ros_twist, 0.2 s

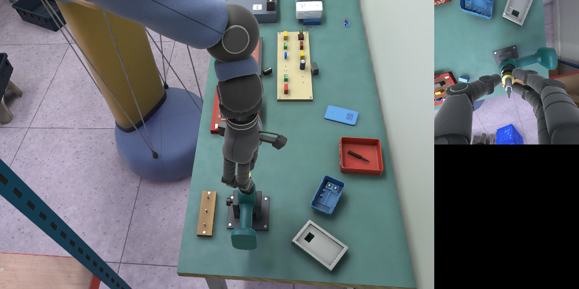R 851 -434 984, -1 0 -100, 19 -98 0, 20, tips 0 -22 176, 15 20 178, -15 21 178. Base. Camera 1122 -799 1712, -41 43 -80, 81 57 -10

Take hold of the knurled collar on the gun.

twist: {linear: {x: -0.005, y: -0.004, z: -0.002}, angular: {x: 0.02, y: 0.00, z: 0.69}}
gripper: {position: 0.012}
thumb: {thumb_x: 0.000, thumb_y: 0.010, thumb_z: 0.000}
index: {index_x: 0.000, index_y: -0.016, index_z: 0.001}
middle: {middle_x: 0.000, middle_y: -0.011, middle_z: 0.000}
cmd_vel: {linear: {x: 0.000, y: 0.000}, angular: {z: 0.00}}
